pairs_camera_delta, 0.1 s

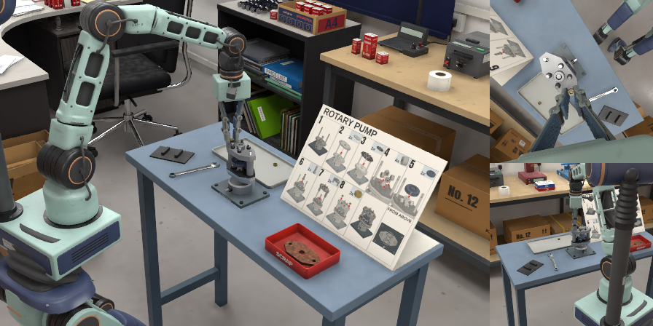R -39 -81 1790, -1 87 50, -96 13 -25, 12. Base. Camera 981, 2 -87 -49

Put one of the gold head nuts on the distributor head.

position x=-1 y=+1 z=+0 rotation rx=-1.0 ry=+23.7 rz=+13.9 grip=-6 | base forward=+0 left=+0 turn_left=+0.0
